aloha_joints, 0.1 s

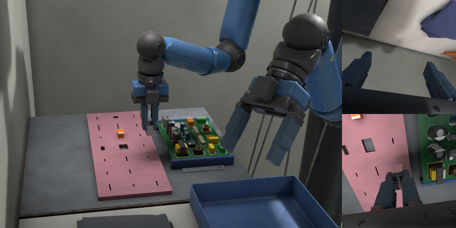R joints -8 7 105 0 -112 -61, 469 -162 106, 1 0 -100, -93 37 -1, 16. L joints 17 20 118 0 -94 -17, 607 379 315, 65 20 -73, -7 98 20, 94. Torso joints 735. Base. Camera 1129 908 700, -52 -75 -41, -83 55 3
[0.303, 0.344, 2.053, 0.004, -1.648, -0.304, 1.00, -0.137, 0.128, 1.828, -0.001, -1.949, -1.058, 0.17, 0.735, 0.000, 0.000, 0.000]

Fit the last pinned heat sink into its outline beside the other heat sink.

[0.303, 0.343, 2.053, 0.003, -1.648, -0.304, 1.00, -0.068, -0.020, 2.002, -0.004, -1.982, -1.129, 0.12, 0.735, 0.000, 0.000, 0.000]
